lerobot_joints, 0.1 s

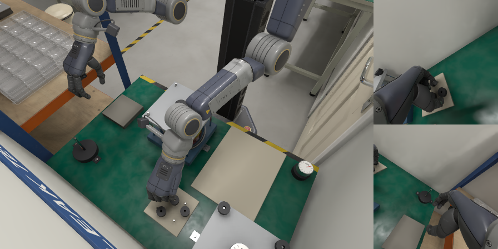R joints -15 19 24 95 3 -76 -8, 535 -206 174, 0 9 -100, 100 -1 0, 52, tips 15 13 125, 24 80 126, 6 80 125, -10 40 66, -22 39 60. L joints -3 35 -14 48 -9 -48 29, 644 129 53, 0 0 -100, -99 -12 0, 23, tips 15 -21 124, 15 -73 126, 7 -43 75, -10 -40 66, -22 -39 60. Torso joints 719. Base. Camera 761 305 691, -44 -32 -84, -56 83 -2
{"right_j1.pos": -14.6, "right_j2.pos": 18.5, "right_j3.pos": 23.9, "right_j4.pos": 95.3, "right_j5.pos": 2.7, "right_j6.pos": -76.2, "right_j7.pos": -8.1, "right_grip.pos": 54, "right_thumb_x.pos": 15.0, "right_thumb_y.pos": 13.4, "right_thumb_z.pos": 124.6, "right_index_x.pos": 24.3, "right_index_y.pos": 79.9, "right_index_z.pos": 125.5, "right_middle_x.pos": 5.8, "right_middle_y.pos": 80.3, "right_middle_z.pos": 125.2, "right_ring_x.pos": -9.6, "right_ring_y.pos": 40.3, "right_ring_z.pos": 66.1, "right_little_x.pos": -21.5, "right_little_y.pos": 39.3, "right_little_z.pos": 59.6, "left_j1.pos": -3.4, "left_j2.pos": 35.1, "left_j3.pos": -14.4, "left_j4.pos": 47.8, "left_j5.pos": -8.9, "left_j6.pos": -48.1, "left_j7.pos": 28.6, "left_grip.pos": 24, "left_thumb_x.pos": 14.9, "left_thumb_y.pos": -20.5, "left_thumb_z.pos": 124.4, "left_index_x.pos": 15.1, "left_index_y.pos": -72.9, "left_index_z.pos": 125.7, "left_middle_x.pos": 6.5, "left_middle_y.pos": -43.5, "left_middle_z.pos": 74.6, "left_ring_x.pos": -9.9, "left_ring_y.pos": -40.4, "left_ring_z.pos": 66.3, "left_little_x.pos": -21.7, "left_little_y.pos": -39.4, "left_little_z.pos": 60.0, "t1.pos": 718.7, "forward.pos": 0.0, "left.pos": 0.0, "turn_left.pos": 0.0}

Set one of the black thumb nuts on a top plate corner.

{"right_j1.pos": -14.7, "right_j2.pos": 18.6, "right_j3.pos": 23.8, "right_j4.pos": 95.1, "right_j5.pos": 2.6, "right_j6.pos": -76.0, "right_j7.pos": -8.0, "right_grip.pos": 54, "right_thumb_x.pos": 15.0, "right_thumb_y.pos": 13.4, "right_thumb_z.pos": 124.6, "right_index_x.pos": 24.2, "right_index_y.pos": 80.7, "right_index_z.pos": 125.5, "right_middle_x.pos": 5.8, "right_middle_y.pos": 81.2, "right_middle_z.pos": 125.6, "right_ring_x.pos": -9.6, "right_ring_y.pos": 40.1, "right_ring_z.pos": 65.4, "right_little_x.pos": -21.4, "right_little_y.pos": 39.4, "right_little_z.pos": 59.7, "left_j1.pos": -3.2, "left_j2.pos": 35.1, "left_j3.pos": -14.4, "left_j4.pos": 47.9, "left_j5.pos": -8.7, "left_j6.pos": -48.1, "left_j7.pos": 28.2, "left_grip.pos": 23, "left_thumb_x.pos": 14.8, "left_thumb_y.pos": -20.7, "left_thumb_z.pos": 124.4, "left_index_x.pos": 15.0, "left_index_y.pos": -72.9, "left_index_z.pos": 125.7, "left_middle_x.pos": 6.5, "left_middle_y.pos": -43.5, "left_middle_z.pos": 74.7, "left_ring_x.pos": -9.9, "left_ring_y.pos": -40.4, "left_ring_z.pos": 66.5, "left_little_x.pos": -21.5, "left_little_y.pos": -39.4, "left_little_z.pos": 60.1, "t1.pos": 718.7, "forward.pos": 0.1, "left.pos": 0.0, "turn_left.pos": 0.0}
